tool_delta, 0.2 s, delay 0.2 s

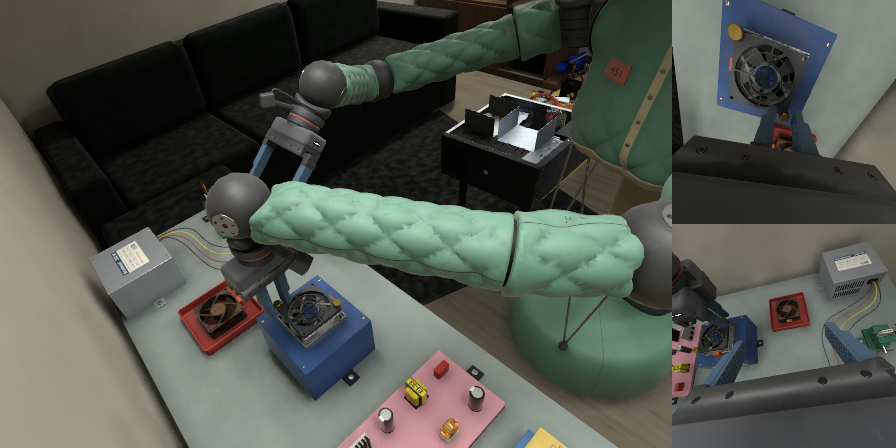R -190 443 647, -57 64 -51, -66 0 75, 108. L -179 536 439, 0 100 0, -70 0 -71, 22. Camera 670, -10 65 75, 99 15 0

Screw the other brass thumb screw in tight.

R500500500 L500500500500500478500
